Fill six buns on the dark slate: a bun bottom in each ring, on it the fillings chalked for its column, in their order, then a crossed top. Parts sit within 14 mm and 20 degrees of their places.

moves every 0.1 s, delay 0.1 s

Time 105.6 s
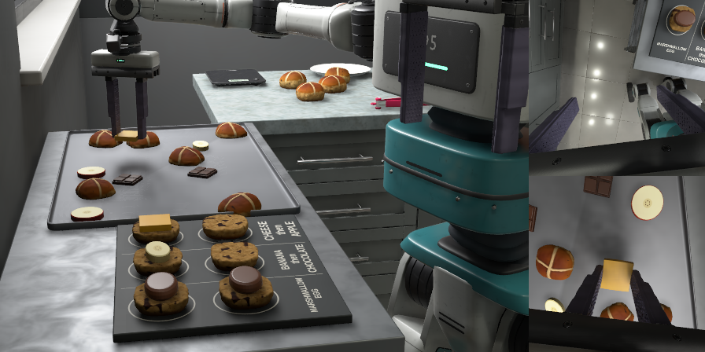C517 R429601641500600500402500521045e503541657 L549549445500600500451500587128e613512418

R511496477500497499500
R519496464500496500500
R524497455500495500500
R526498450500495500500
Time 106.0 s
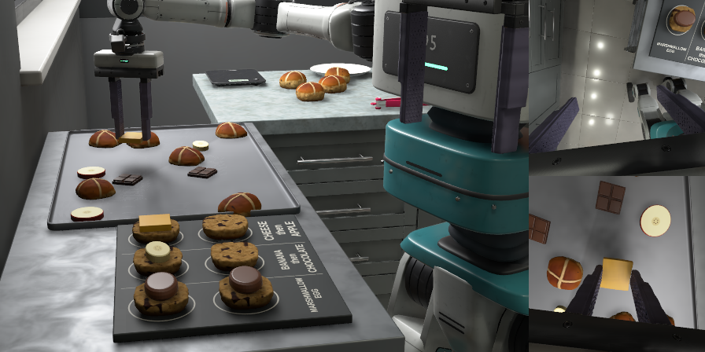C517 R435600629500600500401500517045e504541658 L549549445500600500451500587128e613512418

R526499449500495500500
R526499450499495499500
R526499450499495499500
R525499449499495499500
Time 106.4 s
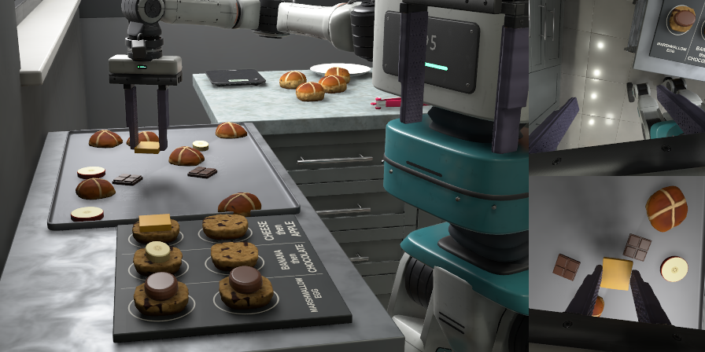C517 R445599610499600501401499510045e503541657 L549549445500600500451500587128e613512418

R525499449500495499500e482501486
R526500450500495499500e480499484
R526499450499495500500
R525499450499494500500
